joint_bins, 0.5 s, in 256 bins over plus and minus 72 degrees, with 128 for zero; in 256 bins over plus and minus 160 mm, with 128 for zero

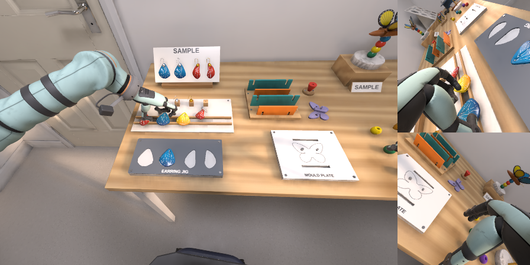R joints -16 86 42 136 95 -82 66, 419 -373 92, 0 0 -100, 100 0 0, 81, tips 13 -10 103, 18 89 104, 3 90 105. L joints 63 69 -38 106 119 -77 -4, 531 191 44, -1 -1 -100, -34 94 0, 31, tips 12 -9 91, 13 -69 91, 5 -37 62. Torso joints 131. Base. Head 9 38. Camera 223 13 425, 57 12 -81, 14 -99 -4

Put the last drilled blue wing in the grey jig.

128 128 128 128 128 128 128 255 128 128 128 128 128 128 128 128 128 128 125 127 121 128 127 123 98 128 128 128 128 128 128 128 128 128 128 128 128 128 128 128
